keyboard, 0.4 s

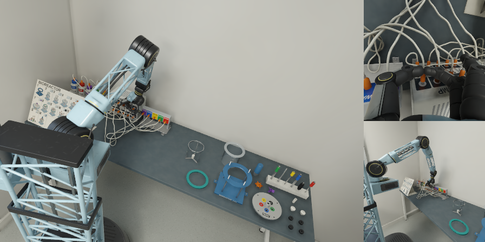R -184 1092 1397, -25 96 7, -91 -26 33, 0, tips 0 -13 159, 30 95 176, 0 7 161, -30 107 171. Base. Camera 2015, 11 62 78, 98 -17 0

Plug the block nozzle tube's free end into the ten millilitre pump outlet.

> d1 r4 w2 i1 q1
